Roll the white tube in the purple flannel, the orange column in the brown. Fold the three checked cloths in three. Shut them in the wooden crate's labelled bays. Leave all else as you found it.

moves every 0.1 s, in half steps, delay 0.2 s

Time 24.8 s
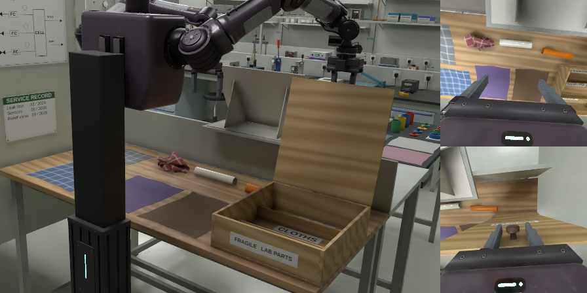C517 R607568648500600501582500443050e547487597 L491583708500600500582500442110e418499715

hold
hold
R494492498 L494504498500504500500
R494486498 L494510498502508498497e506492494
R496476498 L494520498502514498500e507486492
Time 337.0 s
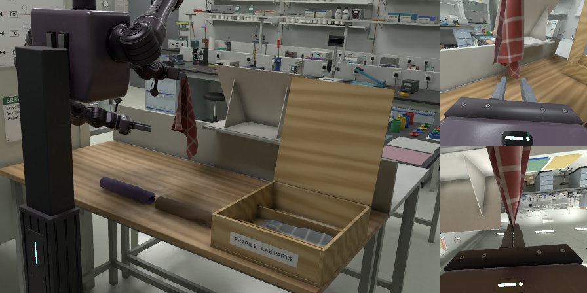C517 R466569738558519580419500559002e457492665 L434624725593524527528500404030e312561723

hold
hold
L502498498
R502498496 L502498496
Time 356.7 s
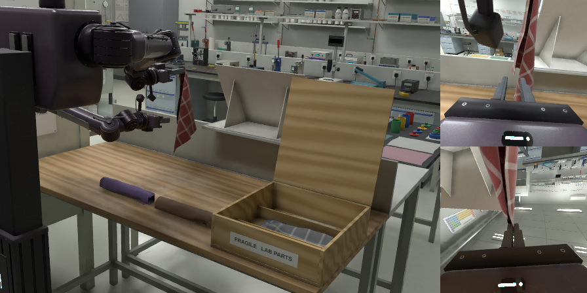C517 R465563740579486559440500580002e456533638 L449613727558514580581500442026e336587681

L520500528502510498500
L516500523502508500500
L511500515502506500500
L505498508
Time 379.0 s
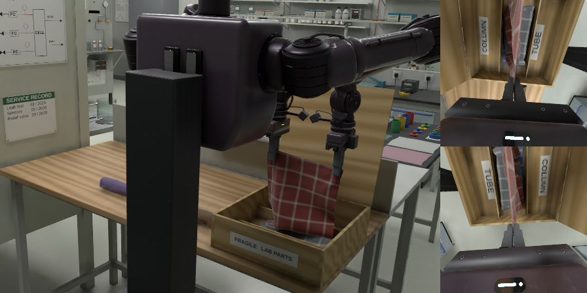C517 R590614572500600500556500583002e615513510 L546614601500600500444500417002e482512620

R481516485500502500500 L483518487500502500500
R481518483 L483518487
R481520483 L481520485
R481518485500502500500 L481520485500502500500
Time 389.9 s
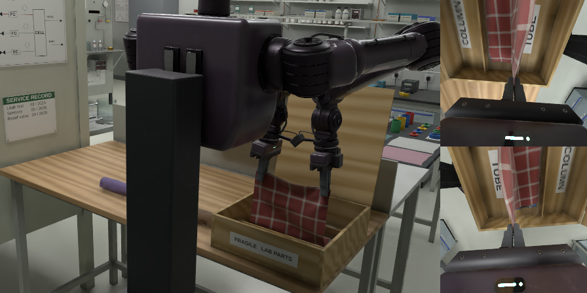C517 R580626562507600495558500582002e613518516 L537628592490599507442500418002e492514615

hold
hold
R498498502 L500498502
R500498504498500500500 L500498504
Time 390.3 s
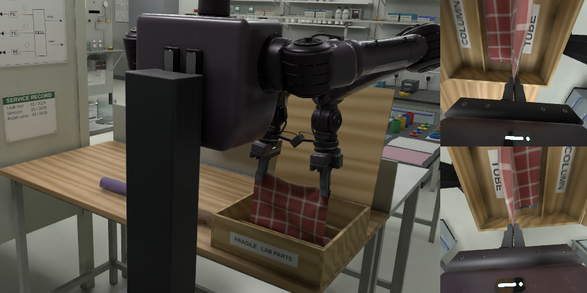C517 R580626562507600495558500582002e613518516 L537628592490599507443500418002e492514615

R503498510498498502500 L501498508498498502500
R507498519498498502500 L503498514496498502500
R510498523496496504500 L505498518496496502500
R512498527496496504500 L506498521496496504500
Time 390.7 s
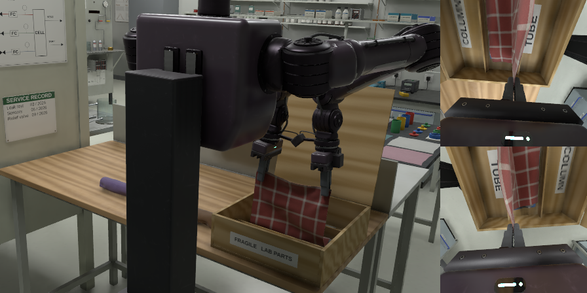C517 R581626564507600494557501582002e613518517 L538628594489599506443499418002e492514615

R512498527496496502500 L506500521496496504500e506500496
R510498527496496502500 L509500519496496502500
R510500525494496504500 L508500521494496504500
R510502525494498504500 L508502521492496503500
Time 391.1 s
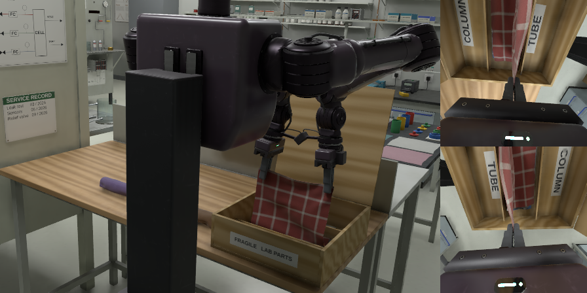C517 R585626570505599491554505584002e611518520 L540628599487599502446495416002e492514615

R512504525492498503500 L508506521492498503500
R512506525492498505500 L509506519494498506500
R512508525492498505500 L509506519494498506500
R512506523492496505500 L508508521492498505500
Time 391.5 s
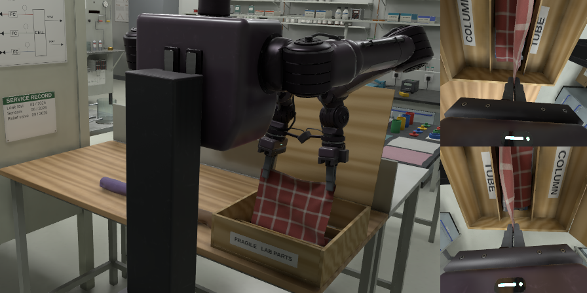C517 R588627576502599485552512584002e609519526 L543629603484599496448488416002e493516615

R510506521494496504500 L508508521492498505500
R510508523494498504500 L508506521492498503500e515534493
R510510521494500504500 L509510519494498504500
R508512521494500504500 L506514521496498504500
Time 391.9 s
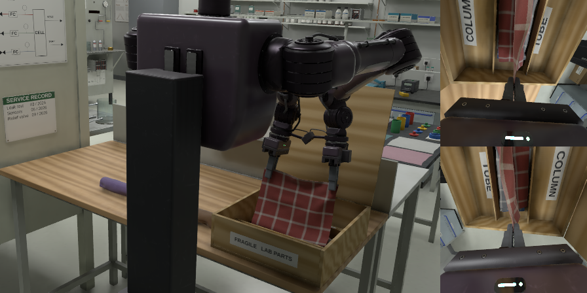C517 R591629581498598480550519585002e605522532 L545631608480597490450481416002e496519613

R508514521496500502500 L508514521496500502500
R509514519496500502500 L509514519496500502500
R509514519496500502500 L509514519496500502500
R509514519496500502500 L509514519496500502500e528540478
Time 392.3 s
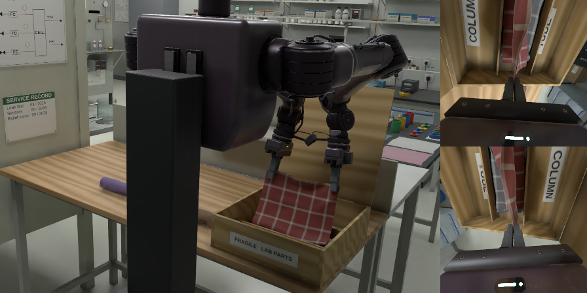C517 R594632587496597475549524584002e600525539 L548634613478596485451476416002e499525611

R507518515 L505518516
R505520512 L503522512502500500500
R502524506504500498500 L502524506504500498500
R500524500508500497500 L498524498506500496500
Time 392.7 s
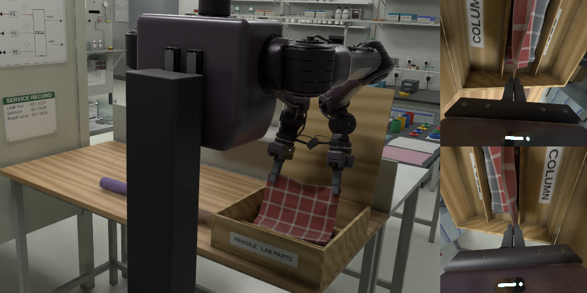C517 R596637591495596473549526583002e594530544 L550638618477596483451474417002e504532608

R496524494508500495500 L494524496510500495500
R495522492511500493500 L492524493511500493500
R493522489513500493500 L491522491511500493500e483518513
R493520485513500493500 L491518491513500493500e481516513
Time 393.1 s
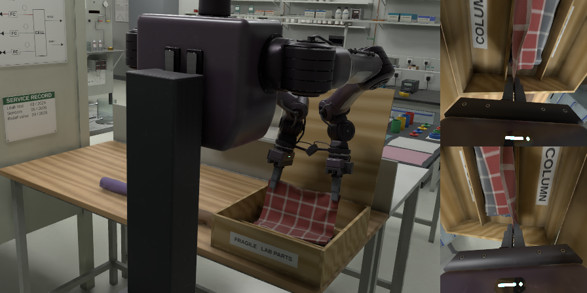C517 R596642591497598478550520584002e594533544 L551644618479597489450480416002e504535608

R491518485513500491500 L491516489515500491500e483510515
R491516485515500491500e522510478 L491516485515500491500
R491512487515500493500e522514476 L491514487513500493500
R493510487510502495500 L493512489511502493500
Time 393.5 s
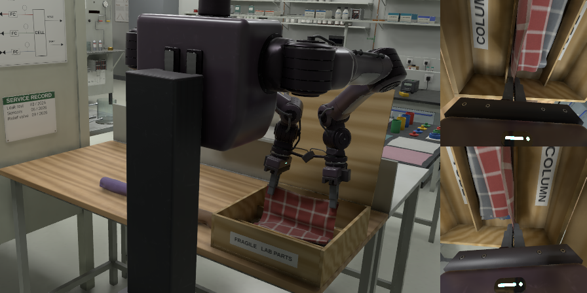C517 R595647589504599488551509586002e600533538 L549649616485599499450491414002e499537612

R495508492508502497500 L495508492506502494500
R496504496504500496500 L496504496504500496500
hold
hold
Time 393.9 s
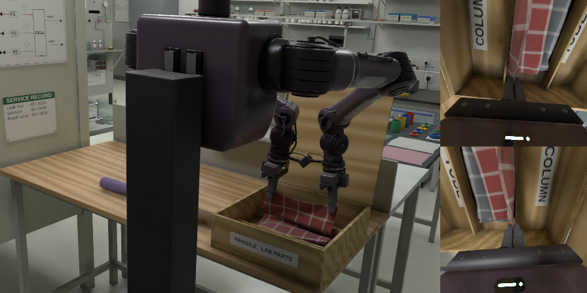C517 R594649587507600495552500586002e604535533 L548651614490599505449499414002e496537614

L496498500
R496498498
hold
hold
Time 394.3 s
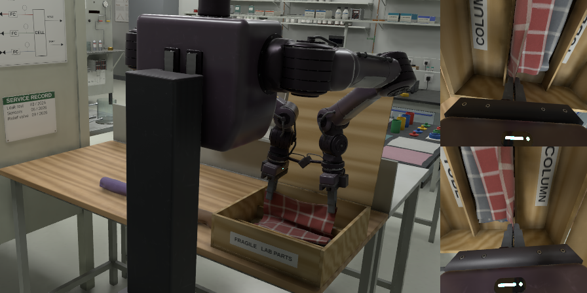C517 R594650587508600495551500586002e604535533 L548652614490599506449500414002e496537614

hold
R498494498 L496494496
R496490494 L494490494
R493480487 L491480489
R489472483 L489472483
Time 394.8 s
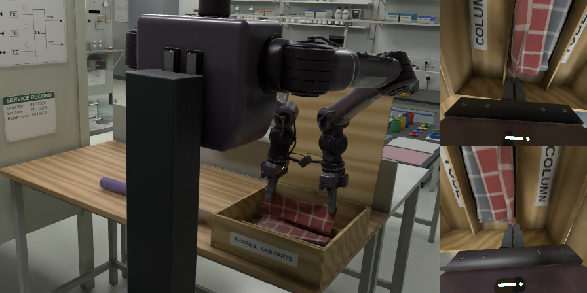C517 R594649587508600495551500586002e604535533 L548651614490599506449500414002e496537614

R485466481 L487466481
R486462479 L485462481
R486462479 L484462479
R486462479500500500500 L484462479
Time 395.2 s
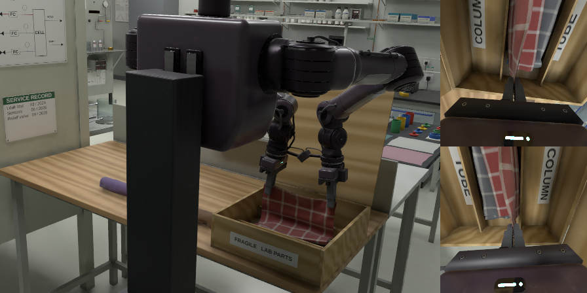C517 R591643583508600495551500586002e607531530 L546645610490599506449500414002e493533616

R486462479 L486462477
R486462477e507476486 L486462479
R486464477e505476488 L486466477
R486466477 L486466477e500478498
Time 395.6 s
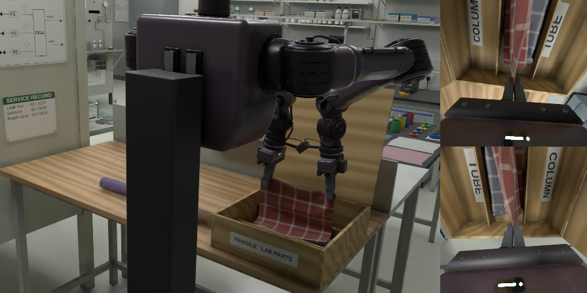C517 R589635579508600496551500586002e610527525 L543636606490599506449500414002e490528618

R486468477 L484468477
R486470475 L484470477
R484470475 L484470475
R484472477 L486472475
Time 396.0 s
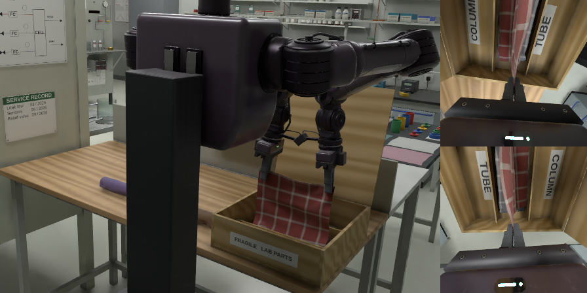C517 R586627574508600495551500586002e611521522 L540629601490599506449500414002e488523619

R486486477 L486486477
R488498479 L486500479
R486506479 L486506479
R487510481 L487508481
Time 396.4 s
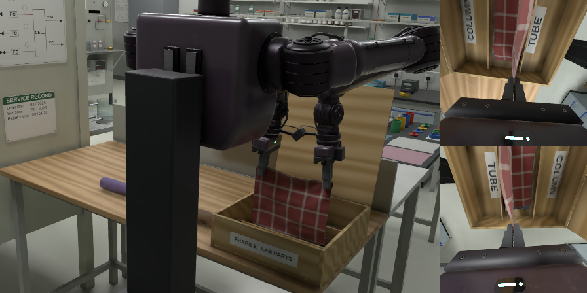C517 R583623569508600495551500586002e613519518 L537625596490599506449500414002e486521619

R495512492 L494512494
R500512504 L500514504
R505514512 L505514510
R507516515 L507516515
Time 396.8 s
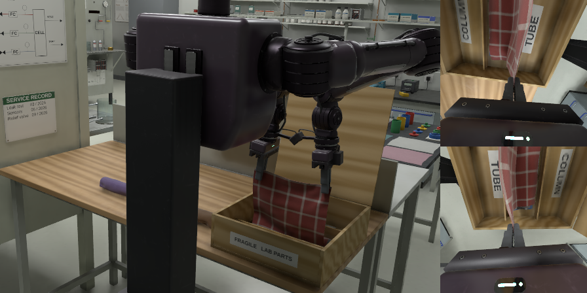C517 R582626566508600495551500586002e613520517 L536628593490599506449500414002e487522619

R507516517500500500500 L507518517500500502500
R509518517498500502500 L509518519498500502500
R509518517 L509518517496500502500
R509518519498500502500 L509518517
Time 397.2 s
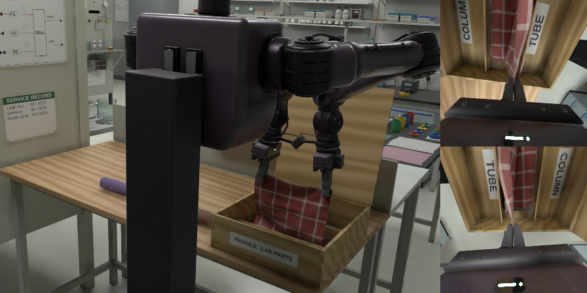C517 R584630570507600495551501586002e612523519 L538632597489599505449499414002e488525619

R509518519496500502500 L509520519498500500500
R507520517 L509520519496500502500
R507520519498500502500 L509518519
R509518519498500502500 L509518519498500500500
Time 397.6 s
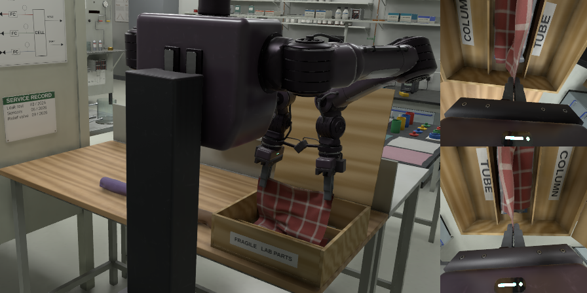C517 R586634574506599492551504586002e611525523 L541636601488599503449496414002e489528618

R509518517 L507520519
R509520517 L507520519
R509520519502500498500 L509520517504500498500e521508490
R509520519504500496500e487508519 L511520517
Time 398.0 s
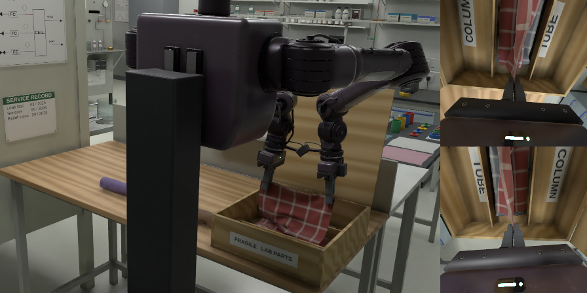C517 R589639578504599490551506586002e609528527 L543641605487599501449494414002e491531617

R509520519506500496500 L511520519504500496500
R511520519 L509522519504500496500
R509522519504500498500 L507522519504500498500
R509520519504500496500 L507520519504500498500
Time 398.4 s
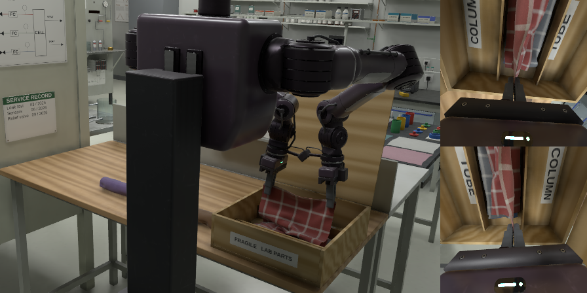C517 R591644583506600493551503586002e606531530 L546646610488599503449497414002e494533615

R507516513504500496500 L505518514504500496500
R502512506 L503514508
R500510502 L500508502
L498504498
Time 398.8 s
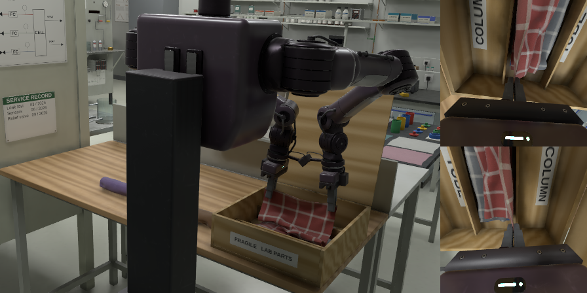C517 R594648586508600495551500586002e605534532 L548650614490599506449500414002e495536614

R498500498
hold
hold
hold
hold
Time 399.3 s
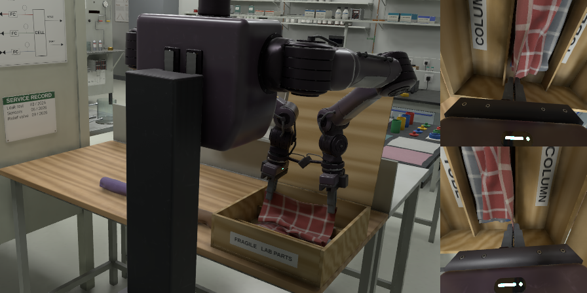C517 R594650587508600495551500586002e604535533 L548652614490599506449500414002e496537614

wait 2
R498494496 L496494498
R496488494 L494490496
R495480492 L493482491
R491474487 L491474485
R489468483 L491468483
R489464481 L489464483
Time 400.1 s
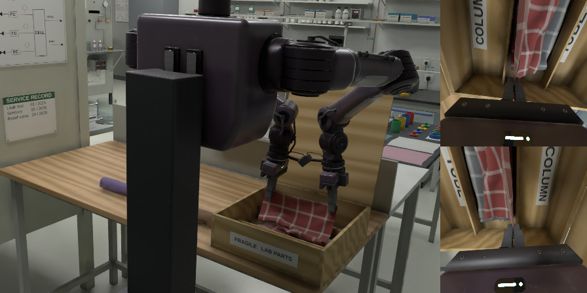C517 R593647586508600496551500586002e605533532 L547650613490599506449500414002e495536615

R487462483 L487462483
R487462481500502500500 L489460483
R487462481 L487462483500502502500
R489460483 L489462483
